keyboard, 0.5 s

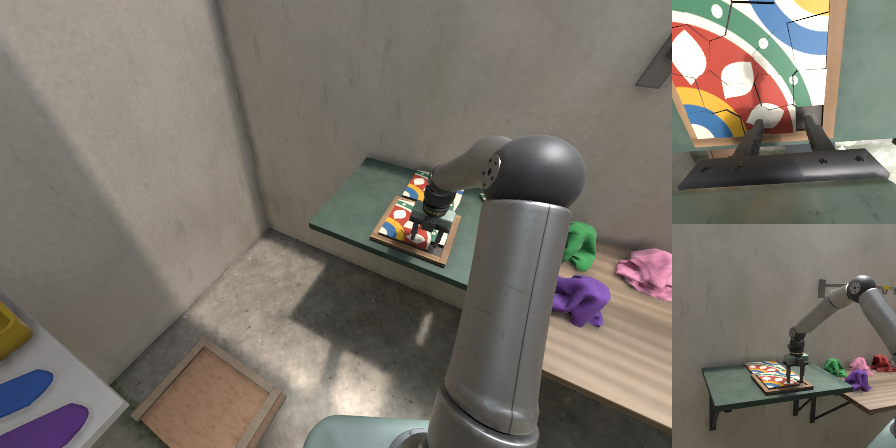R 270 620 568, 0 100 0, 88 0 -47, 58. Camera 665, 0 70 72, 100 0 0

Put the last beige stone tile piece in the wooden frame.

> d59 r21 w50 i5 q33 l8 z10
